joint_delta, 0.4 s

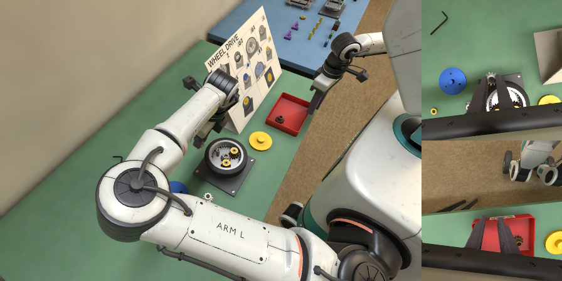R joints 81 80 -84 134 -93 89 -124, 314 -310 64, 0 0 -100, 2 100 0, 28. L joints 111 32 -108 109 -89 78 88, 474 124 129, 24 5 -97, 20 -98 0, 19. Torso joints 335. Base. Camera 159 397 730, 40 -41 -82, -71 -70 0

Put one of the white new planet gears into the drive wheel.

R501500501500501501500500 L509449514566508510629481 T499 B500500500
